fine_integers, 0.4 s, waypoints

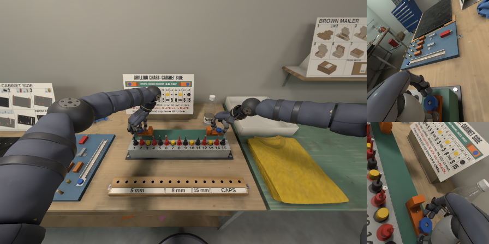R 609 -195 107, 0 -1 -100, 78 63 -1, 38, tips 15 20 124, 24 73 126, 6 74 125, -10 40 66, -21 39 59. L 611 234 107, 0 0 -100, 51 -86 0, 38, tips 15 -20 125, 23 -73 125, 6 -73 125, -10 -40 66, -21 -39 60. Base. Camera 134 0 582, 75 0 -66, -1 -100 0
60924,-19539,10722,13507,28342,-134,3822,1504,2017,12416,2408,7324,12586,640,7355,12548,-978,4021,6586,-2148,3922,5950,61081,23409,10724,30280,8351,68,3810,1485,-2007,12465,2346,-7313,12505,641,-7321,12542,-978,-4047,6597,-2145,-3924,5952,0,0,0

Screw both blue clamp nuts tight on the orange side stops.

60953,-19692,10629,9046,30092,29,3822,1520,2022,12414,2406,7329,12584,639,7349,12551,-980,4021,6589,-2120,3883,5917,61040,23303,10652,28749,12658,11,3767,1468,-2002,12464,2345,-7319,12504,638,-7291,12546,-980,-4055,6604,-2103,-3904,5951,3,-1,-2
